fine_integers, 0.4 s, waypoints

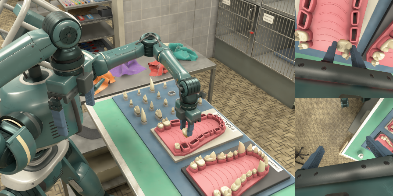R 299 -186 478, 0 0 -100, 0 100 0, 110. L 463 278 106, -1 1 -100, 76 -65 -1, 36. Base. Camera 654 -656 910, -29 77 -57, 94 35 -1
29936,-18598,47756,1,31411,-1,11000,46331,27794,10565,-28410,-13151,46,3650,0,0,0

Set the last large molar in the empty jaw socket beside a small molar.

29947,-18605,47711,0,31415,-2,11000,46915,24343,8965,-29351,-11171,21,123,-56,-25,0
